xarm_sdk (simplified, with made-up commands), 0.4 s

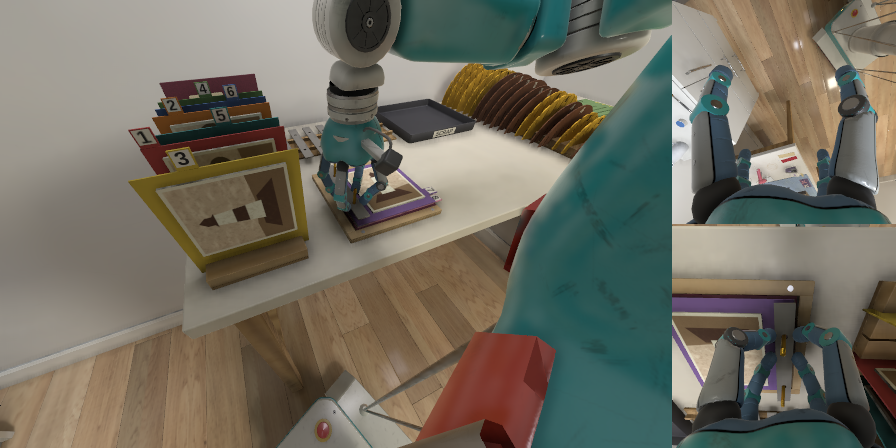R 320 -279 15, -3 -2 -100, 92 40 -3, 29, tips 0 -20 122, 22 0 122, 0 22 123, -21 0 122. L 344 467 347, 0 1 -100, 0 -100 -1, 126, tips 0 73 123, 73 0 123, 0 -73 123, -73 0 123. Base. Head -45 46. Camera 133 -57 248, 49 -49 -72, -71 -71 0
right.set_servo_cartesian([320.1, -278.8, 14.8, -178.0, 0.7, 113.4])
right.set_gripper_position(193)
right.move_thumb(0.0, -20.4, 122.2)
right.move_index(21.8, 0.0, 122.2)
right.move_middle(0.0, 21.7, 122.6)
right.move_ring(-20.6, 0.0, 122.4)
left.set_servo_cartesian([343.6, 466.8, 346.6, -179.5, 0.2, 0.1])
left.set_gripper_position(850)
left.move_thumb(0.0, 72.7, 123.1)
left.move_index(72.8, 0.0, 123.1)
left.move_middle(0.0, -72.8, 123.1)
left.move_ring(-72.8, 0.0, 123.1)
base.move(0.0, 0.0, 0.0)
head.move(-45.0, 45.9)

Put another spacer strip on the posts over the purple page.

right.set_servo_cartesian([320.2, -279.6, 6.1, -178.0, 0.7, 113.4])
right.set_gripper_position(92)
right.move_thumb(0.0, -18.5, 121.4)
right.move_index(17.6, -1.0, 120.4)
right.move_middle(-1.0, 17.2, 120.7)
right.move_ring(-16.1, -1.0, 120.8)
left.set_servo_cartesian([343.7, 466.8, 346.6, -179.5, 0.1, 0.1])
base.move(-0.1, 0.0, 0.0)
head.move(-44.9, 45.9)
